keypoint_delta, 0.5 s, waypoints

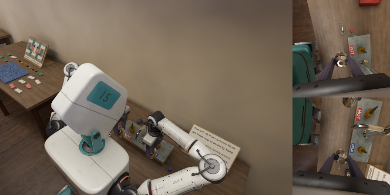R 92 844 544, 1 100 1, 58 -1 82, 52. L -93 845 672, 1 100 2, 57 -2 82, 52. Base. Camera 1886, 5 65 76, 100 -7 0

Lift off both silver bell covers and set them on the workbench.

R491609479505498507493500490 L488608482492500491504499507 B500500500
